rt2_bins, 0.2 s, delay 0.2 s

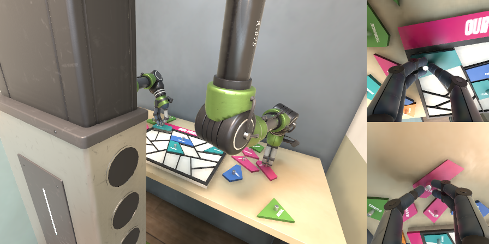R 469 -348 839, 0 0 -100, -100 3 0, 13, tips 0 -15 146, 12 15 146, -12 15 146. L 484 206 858, 0 -2 -100, -26 -97 2, 0, tips 0 8 146, 12 -9 147, -12 -9 147. Base. Camera -284 -296 1267, 83 40 -40, 46 -88 8

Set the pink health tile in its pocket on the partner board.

0 128 128 128 128 128 128 255 128 130 128 128 126 128 128 126 128 128 128 126 128 128 128 254 128 128 128 128 128 128 128 128 128 128 128 128
